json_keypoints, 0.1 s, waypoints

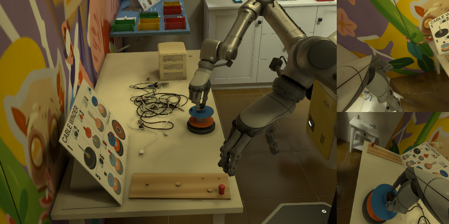R 516 -230 110, 0 0 -100, 56 83 0, 21, tips 14 25 134, 16 77 136, 7 47 80, -10 43 71. L 476 453 367, 1 0 -100, -91 -42 0, 104, tips 9 10 133, 25 -112 135, 6 -113 135, -11 -113 131. Base. Camera 636 1067 838, 1 -86 -50, -100 1 -3
{"right": {"points": [515.6, -229.4, 229.8, 504.2, -246.6, 109.8, 527.2, -212.6, 109.8], "thumb": [14.3, 24.7, 134.3], "index": [16.5, 76.8, 135.6], "middle": [7.1, 47.1, 79.5], "ring": [-10.4, 43.4, 71.1]}, "left": {"points": [475.2, 453.5, 487.3, 419.9, 426.9, 367.0, 532.0, 479.2, 367.5], "thumb": [8.8, 9.9, 133.1], "index": [24.9, -112.5, 134.8], "middle": [6.5, -112.6, 135.3], "ring": [-11.4, -113.3, 131.3]}, "base": [0.0, 0.0, 0.000]}

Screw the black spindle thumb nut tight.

{"right": {"points": [515.0, -229.0, 229.2, 506.2, -248.5, 109.3, 523.2, -210.4, 109.1], "thumb": [14.3, 23.8, 134.0], "index": [16.4, 76.8, 135.2], "middle": [7.0, 47.6, 79.0], "ring": [-10.4, 43.5, 70.0]}, "left": {"points": [475.4, 452.5, 487.6, 420.0, 426.0, 367.4, 532.2, 478.1, 367.8]}, "base": [0.0, 0.1, 0.000]}
